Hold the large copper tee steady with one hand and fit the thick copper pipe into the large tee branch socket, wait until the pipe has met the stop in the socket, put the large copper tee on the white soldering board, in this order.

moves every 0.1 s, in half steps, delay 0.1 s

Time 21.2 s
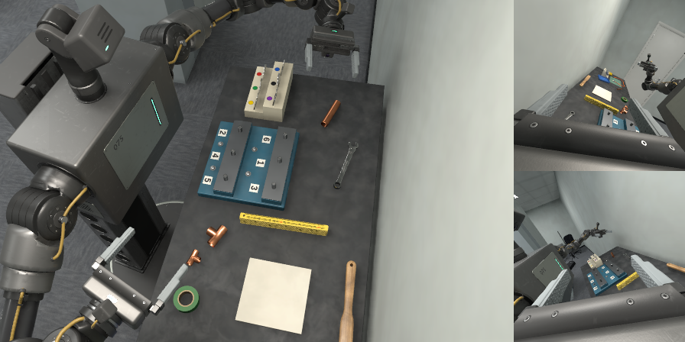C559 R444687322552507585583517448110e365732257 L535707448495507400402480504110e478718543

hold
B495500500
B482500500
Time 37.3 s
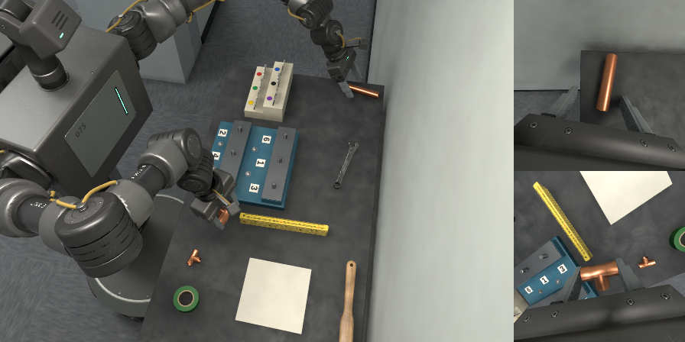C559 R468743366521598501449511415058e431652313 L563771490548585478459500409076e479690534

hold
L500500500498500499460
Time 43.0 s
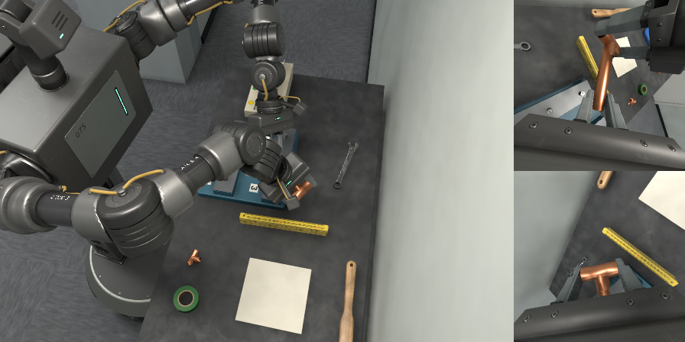C559 R514735376544589512429543444058e441661325 L497733396505576436428458445021e492671502

hold
L497498501
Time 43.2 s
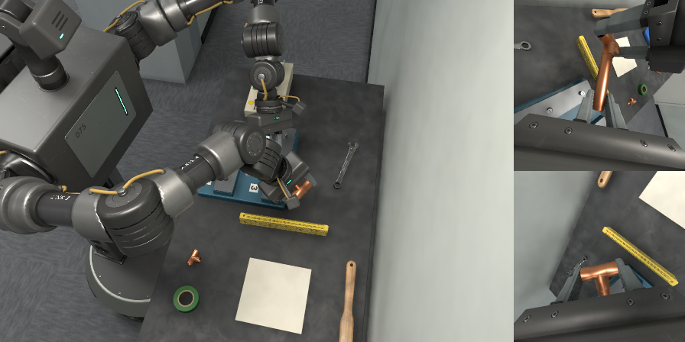C559 R514734376544589512429543444058e441661325 L496733396505576436428457445021e492671503

L501498496
L502500494
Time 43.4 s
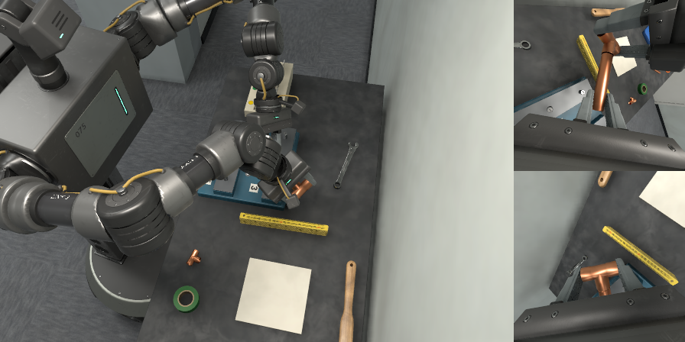C559 R514734376544589513429543444058e441661325 L496733396505576435428457445021e492671503

L502500494
L504498495
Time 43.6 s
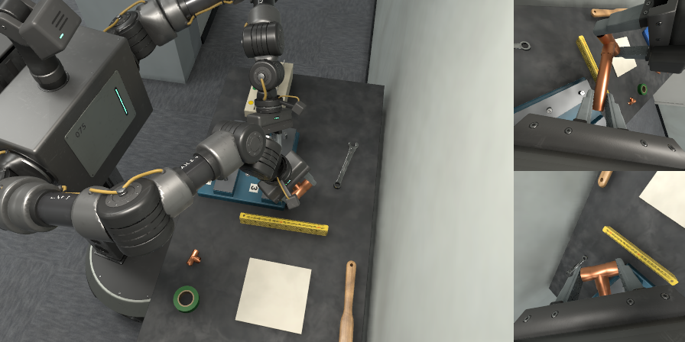C559 R514734376544589512429543444058e441661325 L497733396504576436428457445021e492671502

hold
L501500498
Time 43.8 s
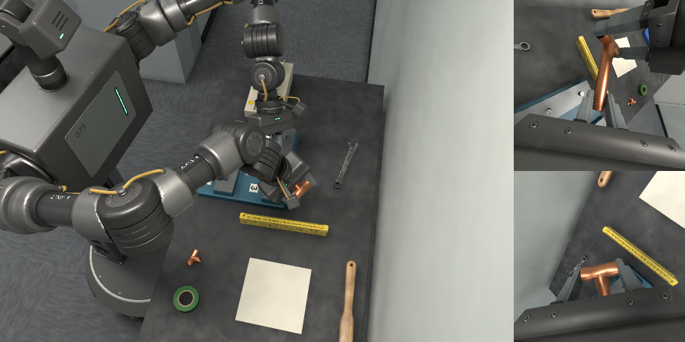C559 R514734376544589513429543444058e441661325 L497733395504576436428457445021e492671502

hold
hold
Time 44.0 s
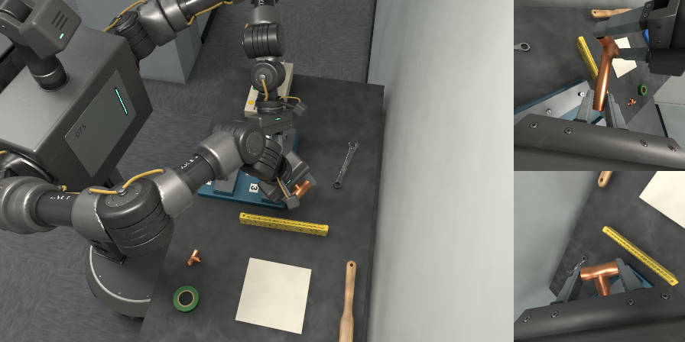C559 R514734376544589512429543444058e441661325 L497733395505576435428457445021e492671502

L504498495
L506498490
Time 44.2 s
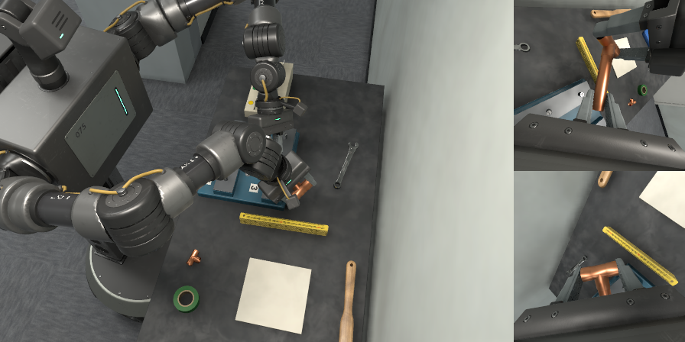C559 R514734376544589512429543444058e441661325 L497733395505576435428457445021e493671501

L510500487
L510500487
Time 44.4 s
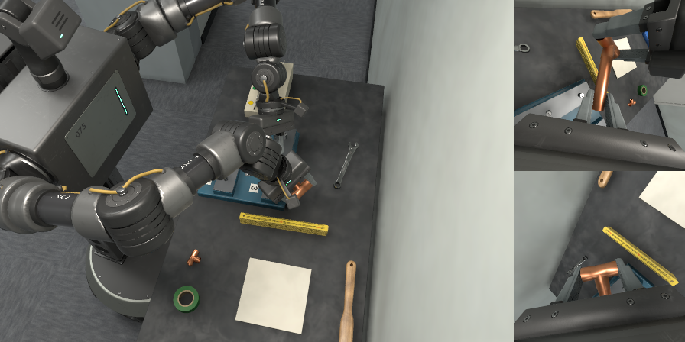C559 R514734376544589512429543444058e441661325 L498733394504576436428457445021e493671500

L510498487
L509498488
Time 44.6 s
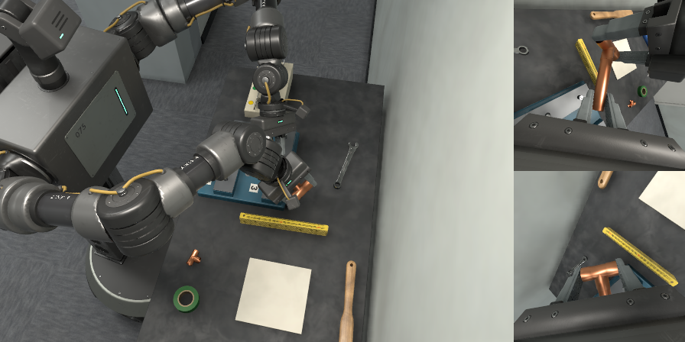C559 R515734376544589512429543444058e441661325 L499733393504577436428457445021e493671499

L506498490
L506500490
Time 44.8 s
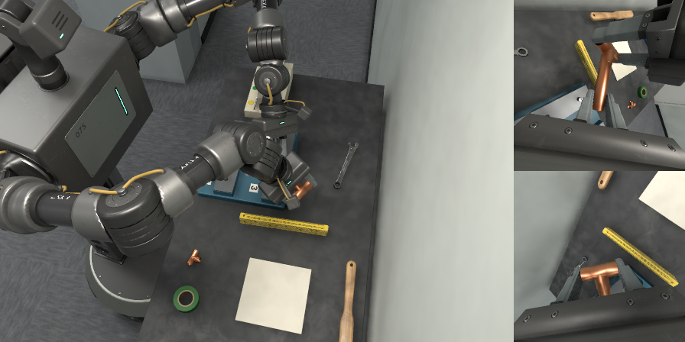C559 R515734375544589512429543444058e441661325 L499733392504577436428458445021e493671498

hold
hold
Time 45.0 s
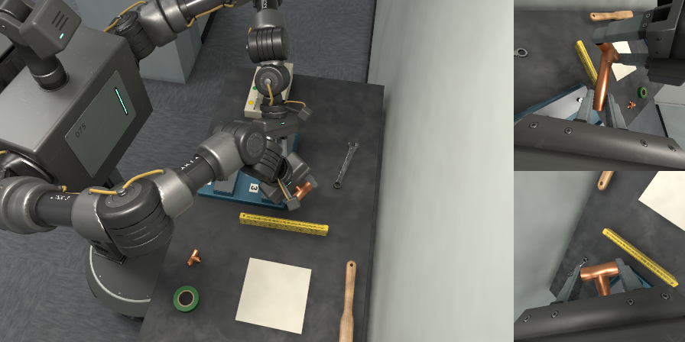C559 R515734375544589511429543444058e441661325 L500733392504577436428458445021e494671498

L505498493
L504498495
L500498500
L493498506
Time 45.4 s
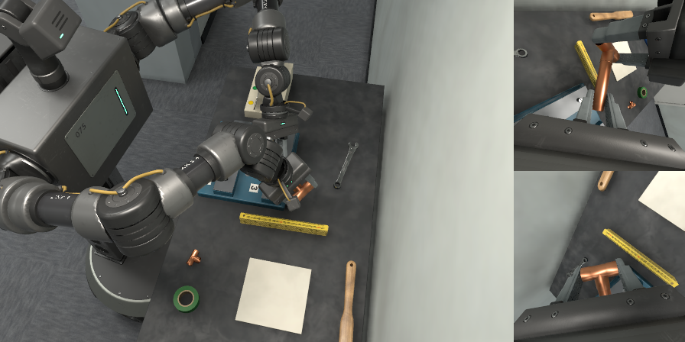C559 R515734375544589512429543444058e441661325 L500733392504577436428458445021e493671498

L492498510
L492500510
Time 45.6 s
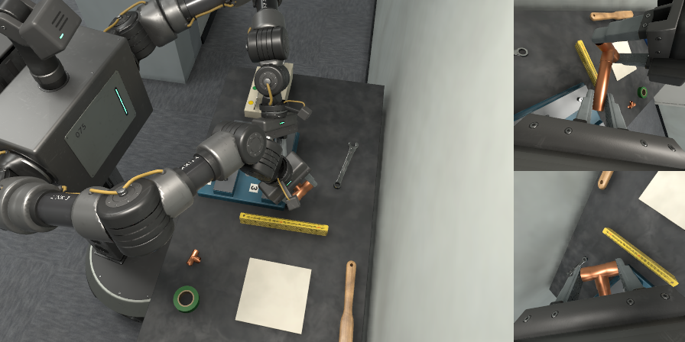C559 R514734376544589513429543444058e441661325 L499733393505576436429458444021e493671499

hold
L497500503
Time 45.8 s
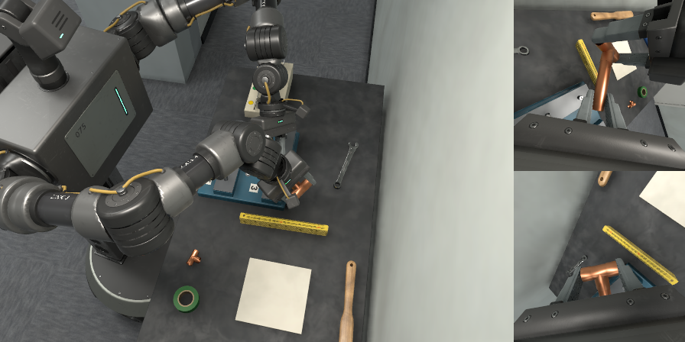C559 R514734377543589513429543444058e441661325 L499733393505576435429458444021e493671500

hold
hold
L497498503500500500526
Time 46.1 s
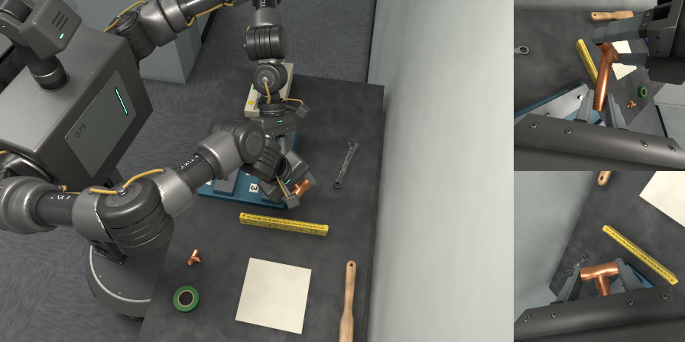C559 R514734377543589513429543444058e441661325 L499733393505576435429458444021e493671500

hold
hold
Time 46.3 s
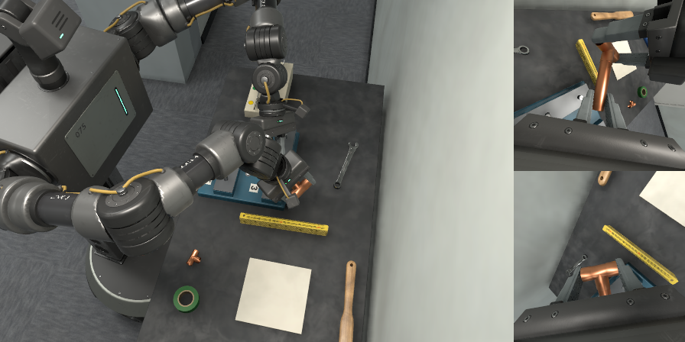C559 R514734376544589513429543444058e441661325 L498733394505576436429457444036e493671500

L497500501
hold
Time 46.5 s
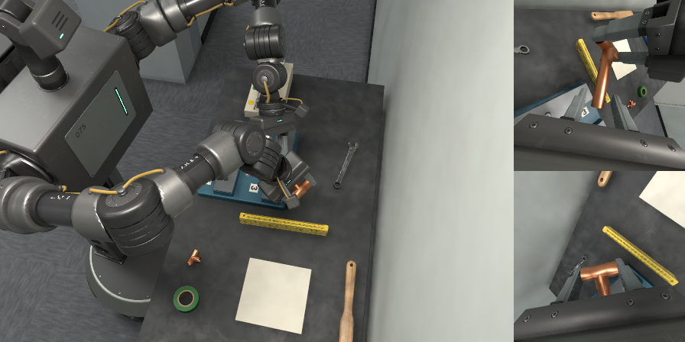C559 R514734376544589512429543444058e441661325 L498733394505576435429458444047e493671500

hold
L497494507
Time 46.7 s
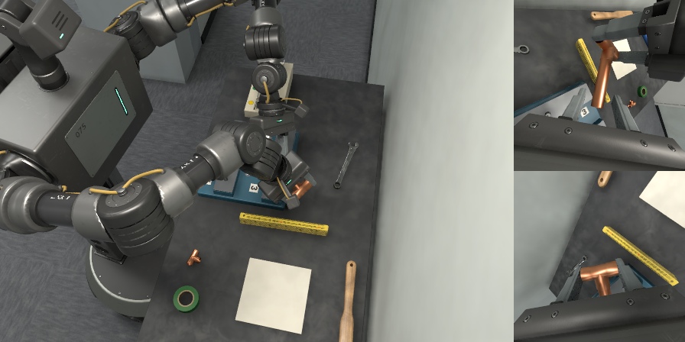C559 R514734376544589512429543444058e441661325 L498733394505576435429457444047e493671500

L495484519
L493474536501500496500
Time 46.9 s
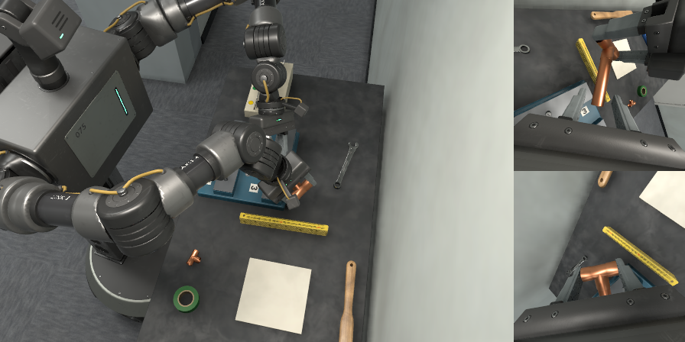C559 R514734376544589513429543444058e441661325 L497731396505576436428458444047e492671502

L494468549505500493500e477470538
R497498490499498502500 L497464557511502487500
